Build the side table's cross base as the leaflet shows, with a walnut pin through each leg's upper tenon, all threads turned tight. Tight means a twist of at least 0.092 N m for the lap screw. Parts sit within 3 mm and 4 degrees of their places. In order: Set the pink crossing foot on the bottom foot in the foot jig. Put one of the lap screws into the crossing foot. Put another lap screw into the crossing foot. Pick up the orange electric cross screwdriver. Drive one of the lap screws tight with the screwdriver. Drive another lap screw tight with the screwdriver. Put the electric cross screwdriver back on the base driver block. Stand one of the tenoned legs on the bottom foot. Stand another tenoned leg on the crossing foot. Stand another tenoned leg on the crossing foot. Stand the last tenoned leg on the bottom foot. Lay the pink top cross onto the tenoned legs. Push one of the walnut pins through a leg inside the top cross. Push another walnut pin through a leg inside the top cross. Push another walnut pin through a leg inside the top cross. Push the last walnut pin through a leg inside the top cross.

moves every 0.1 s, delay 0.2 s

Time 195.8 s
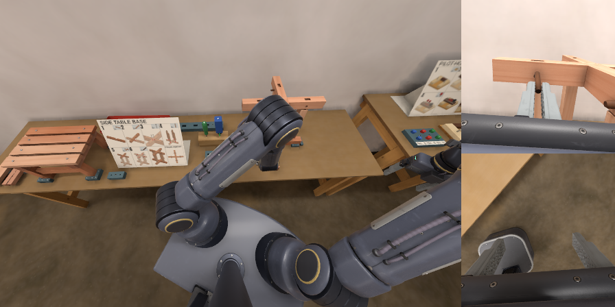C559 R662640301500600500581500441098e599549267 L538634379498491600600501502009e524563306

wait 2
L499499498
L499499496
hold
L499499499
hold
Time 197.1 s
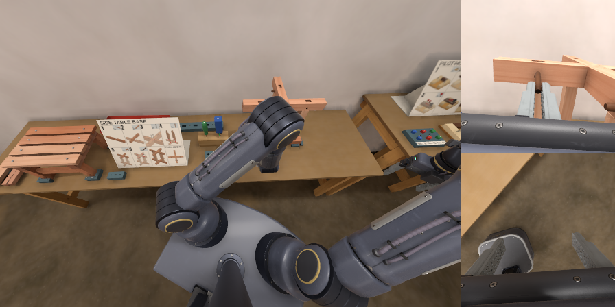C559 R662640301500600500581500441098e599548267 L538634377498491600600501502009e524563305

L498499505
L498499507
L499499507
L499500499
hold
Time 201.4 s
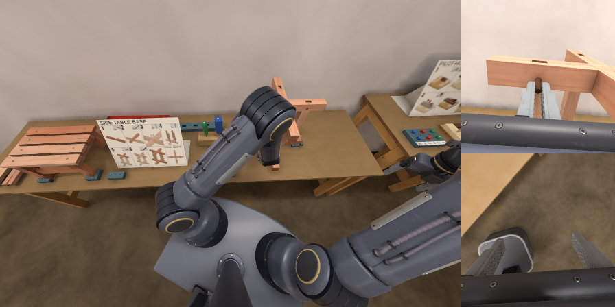C559 R662640301500600500581500441098e599548267 L538634383496500600600499504009e519560308

L498499505
L498499505
L499499505
L499499505
L498499505
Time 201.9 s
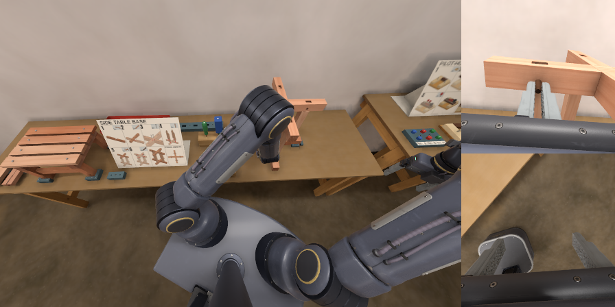C559 R662640301500600500581500441098e599548267 L537634387496500600600499504009e519560310

L498499505
L498499505
hold
hold
hold
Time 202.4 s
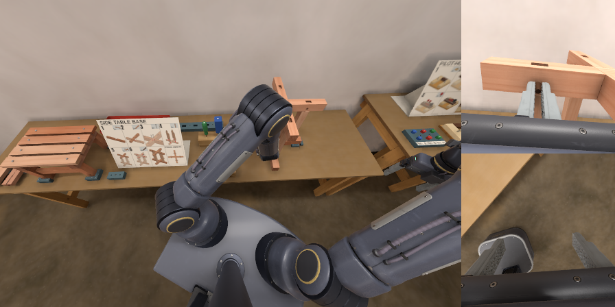C559 R662640301500600500581500441098e599548267 L537634389496500600600499504009e518561311

hold
L499500500
L499500501
hold
hold
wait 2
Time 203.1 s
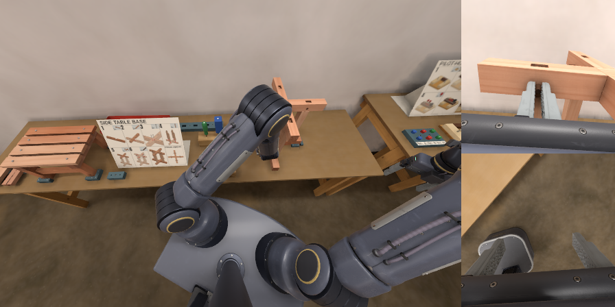C559 R662640301500600500581500441098e599548267 L537634390496500600600499504009e518561311

L498499498
hold
L499499499
hold
hold
L499499499500500500515
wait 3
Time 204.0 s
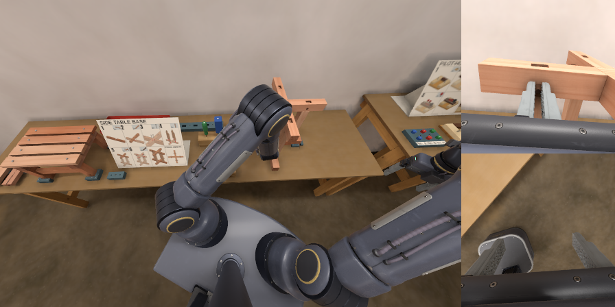C559 R662640301500600500581500441098e599548267 L537634390496500600600500504009e518561311

hold
L498500500
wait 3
L499499490
L499499481499499500500
L495500479494498501500
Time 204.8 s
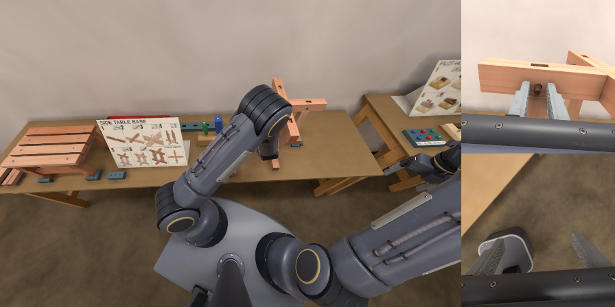C559 R662640301500600500581500441098e599548267 L537634389496500600600500504024e519561310

L490502484489497502500
L484503490485496502500
L482504494482496502500
L480505495482496502500
L478506496482496502500
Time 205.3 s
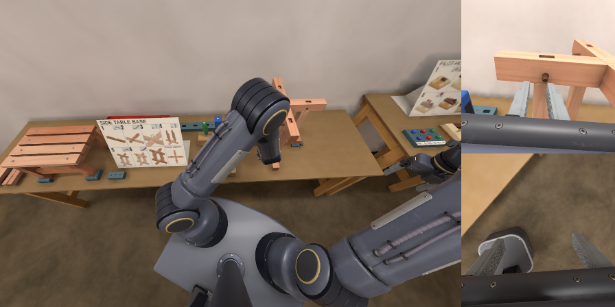C559 R662640301500600500581500441098e599548267 L534635381492515599600503508024e513554308

L476507497482496502500
L474508498482496503500
L471509499481496503500
L467511501481497502500
L464513502482497502500
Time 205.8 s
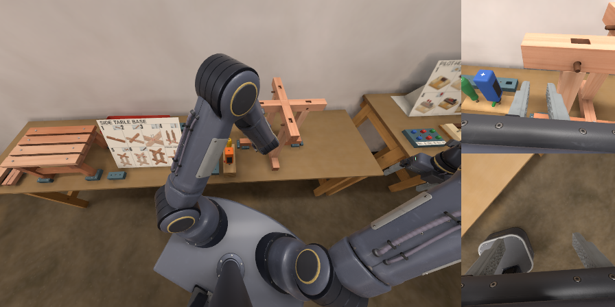C559 R662640301500600500581500441098e599548267 L522639380484546587599511512024e497544310

L461515502482497502500
L460518501481498501500
L458522500481498500500
L458524497481499498500
L460526493481499497500
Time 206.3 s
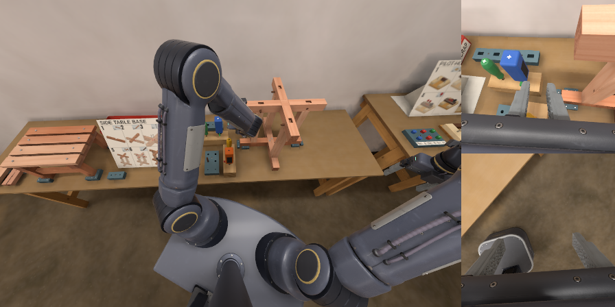C559 R662640301500600500581501441098e599548267 L503647381477572565597520512024e480541315

L462529488482500496500
L464532483482500495500
L468533478482500494500
L472534476483500492500
L474536472483500491500
